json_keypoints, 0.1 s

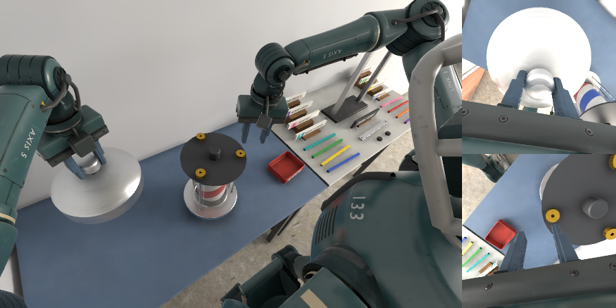R 400 -5 338, 0 0 -100, 48 88 0, 40. L 498 364 348, 0 0 -100, 36 -93 1, 39. Base. Camera 122 315 766, 47 -43 -77, -56 -82 11
{"right": {"points": [399.8, -5.3, 457.8, 385.9, -31.3, 337.8, 414.4, 21.0, 337.9]}, "left": {"points": [497.9, 364.9, 467.5, 508.9, 337.0, 347.7, 487.8, 391.8, 347.4]}, "base": [0.0, 0.0, 0.000]}

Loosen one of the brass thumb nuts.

{"right": {"points": [402.8, 12.4, 444.8, 379.4, -5.5, 324.8, 427.1, 30.3, 324.9]}, "left": {"points": [505.8, 408.2, 440.5, 517.3, 386.1, 320.6, 496.9, 430.8, 320.5]}}
